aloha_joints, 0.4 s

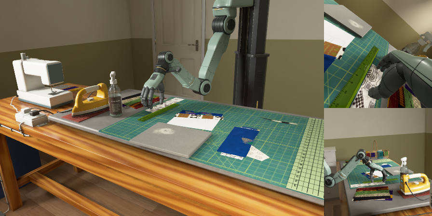R joints -24 21 114 10 -99 -11, 571 279 31, 0 0 -100, 77 64 0, 73, tips 20 10 149, 27 102 150, 5 102 150, -16 102 145. Torso joints 599. Camera 758 1589 454, -16 -93 -32, -98 18 -4
[-0.423, 0.361, 1.987, 0.169, -1.720, -0.195, 0.63, 0.020, 0.010, 0.149, 0.027, 0.102, 0.150, 0.005, 0.102, 0.150, -0.016, 0.102, 0.145, 0.599]

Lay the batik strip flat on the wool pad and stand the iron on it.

[-0.422, 0.338, 1.969, 0.169, -1.677, -0.202, 0.63, 0.020, 0.010, 0.149, 0.028, 0.102, 0.150, 0.005, 0.102, 0.150, -0.016, 0.102, 0.145, 0.599]
